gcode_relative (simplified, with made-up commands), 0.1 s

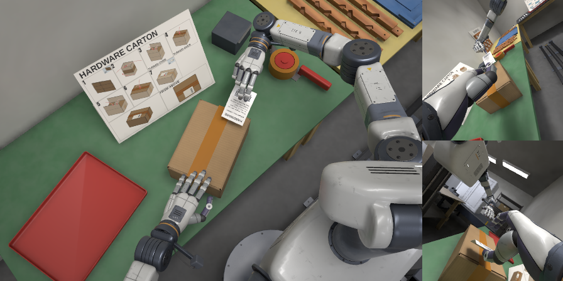R 504 -229 1008, -31 63 -71, -31 64 71, 59, tips 14 11 123, 24 84 125, 7 85 125, -10 40 66, -21 39 60. L 356 118 968, 14 -33 -93, -36 86 -36, 33, tips 55 -92 66, 27 -134 107, 5 -146 110, -17 -133 108, -41 -114 95. Base. Camera 148 233 2030, 28 -25 -93, -67 -74 0

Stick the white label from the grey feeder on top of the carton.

T1 G91 G1 X0.0 Y0.0 Z0.0 A0.0 B0.0 C0.0 S58.2
T2 G91 G1 X0.0 Y0.0 Z0.0 A0.0 B0.0 C0.0 S33.2
